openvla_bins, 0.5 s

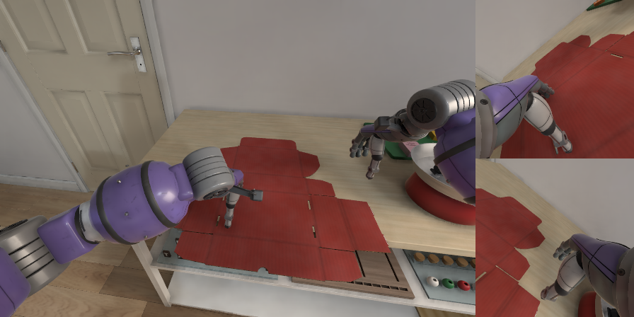R 322 11 536, -1 81 58, 5 -58 81, 73, tips 15 3 125, 21 90 126, 4 92 125, -12 91 122. L -11 116 534, 0 78 62, -21 61 -77, 96, tips 15 12 123, 21 -106 124, 4 -106 125, -13 -107 122. Base. Camera 1197, 0 -80 -60

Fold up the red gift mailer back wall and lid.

122 53 158 140 120 123 193 128 124 128 128 131 128 128 126 128 128 128 128 131 137 133 140 129 127 255 128 128 128 128 128 128 128 128 128 128 128 128 128 128 128
